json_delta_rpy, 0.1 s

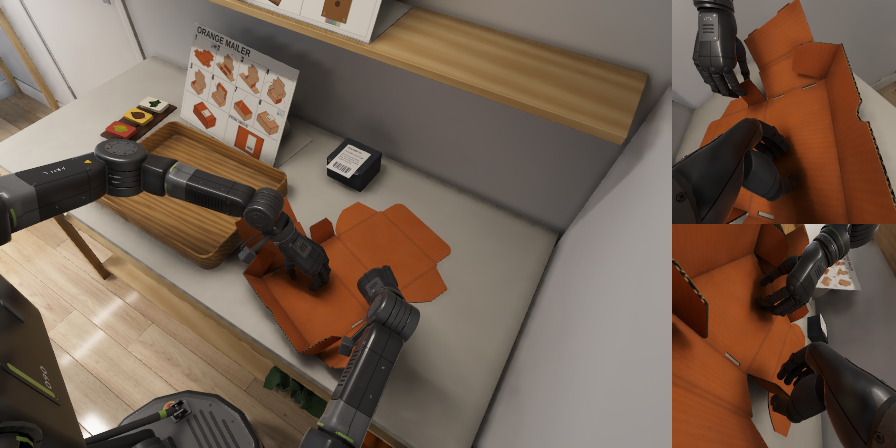R 624 -129 66, 47 -4 -88, 10 100 0, 23, tips 15 26 124, 21 64 125, 4 63 125, -13 65 121, -28 66 109. L 522 38 19, -4 7 -100, -46 88 8, 36, tips 15 -21 125, 21 -73 125, 4 -72 125, -12 -73 122, -27 -75 109. Base. Camera 267 -421 894, 38 49 -78, 80 -60 1

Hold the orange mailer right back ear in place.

{"right": {"grip": 0.19, "thumb": {"thumb_x": 0.0, "thumb_y": 1.2, "thumb_z": 0.0}}, "left": {"grip": 0.49}}
